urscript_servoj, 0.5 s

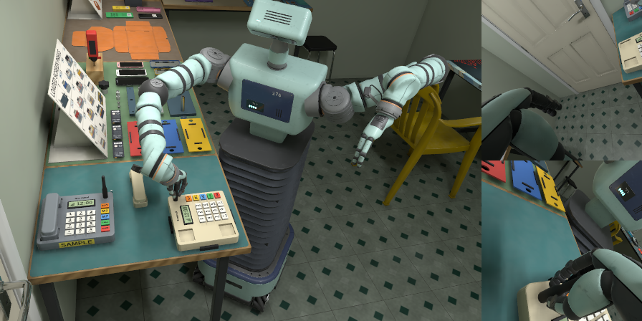R joints 98 35 -89 56 -96 128 4, 524 -121 64, 1 0 -100, -98 18 -1, 5, tips 12 30 104, 21 50 106, 5 45 104. L joints 62 134 -31 123 144 -68 31, 379 361 312, 0 0 -100, -98 19 0, 81, tips 13 10 103, 18 -89 104, 3 -90 105. Torso joints 208. Base. Camera 1342 327 933, -75 -24 -61, -38 92 11
servoj([1.7050, 0.6129, -1.5573, 0.9740, -1.6818, 2.2372, 0.0682]) # right
rq_move(240) # right
set_thumb([0.012, 0.030, 0.104]) # right
set_index([0.021, 0.050, 0.106]) # right
set_middle([0.005, 0.045, 0.104]) # right
servoj([1.0822, 2.3401, -0.5451, 2.1453, 2.5121, -1.1914, 0.5491]) # left
rq_move(0) # left
set_thumb([0.013, 0.010, 0.103]) # left
set_index([0.018, -0.089, 0.104]) # left
set_middle([0.003, -0.090, 0.105]) # left
set_torso([0.208])
set_base([0.000, 0.000, 0.0000])

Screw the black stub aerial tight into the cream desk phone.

servoj([1.3574, 0.9364, -1.0820, 1.4717, -1.5609, 1.4914, 1.5920]) # right
rq_move(255) # right
set_thumb([0.016, 0.046, 0.098]) # right
set_index([0.018, 0.041, 0.102]) # right
set_middle([0.005, 0.041, 0.102]) # right
servoj([1.0847, 2.3415, -0.5490, 2.1453, 2.5129, -1.1911, 0.5460]) # left
set_base([0.000, 0.000, -0.0003])
